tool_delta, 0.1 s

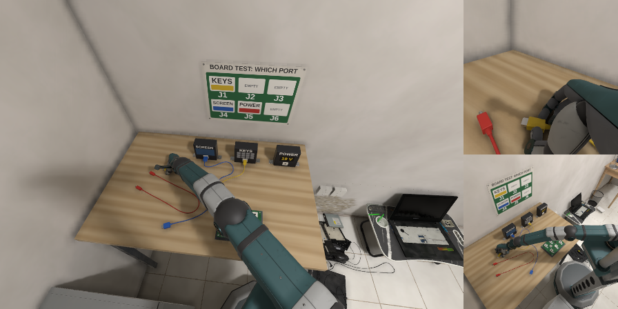R -322 784 552, -52 85 -2, -5 0 100, 6, tips 18 30 107, 18 59 108, 6 43 73. Base. Head 38 51. Camera 783, 0 77 63, 100 0 0

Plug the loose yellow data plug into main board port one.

R500500500500500500494t501512494i502489493m500500497 B500500500
